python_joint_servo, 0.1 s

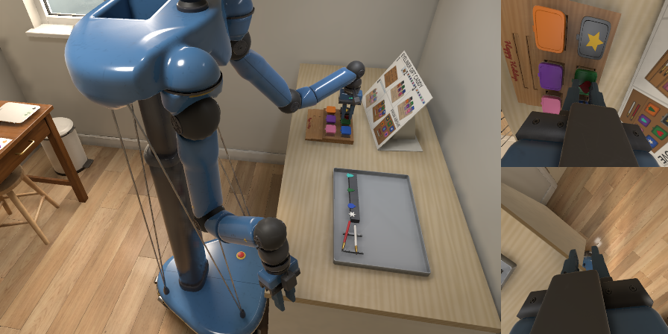R joints 40 -6 136 0 -114 0, 332 -427 960, 22 -18 -96, -64 -77 0, 28. L joints 36 32 75 0 -107 55, 518 530 910, 0 0 -100, 100 0 0, 22. Torso joints 697. Base. Camera 335 -897 1840, -14 73 -67, 99 17 -1
right.servo_j([0.699, -0.104, 2.380, -0.001, -1.988, -0.001])
right.gripper.move(0.028)
left.servo_j([0.623, 0.564, 1.307, 0.002, -1.872, 0.952])
left.gripper.move(0.022)
torso.move(0.697)
base.move(0.000, 0.000, 0.000)

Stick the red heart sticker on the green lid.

left.servo_j([0.622, 0.559, 1.305, 0.002, -1.865, 0.953])
left.gripper.move(0.020)
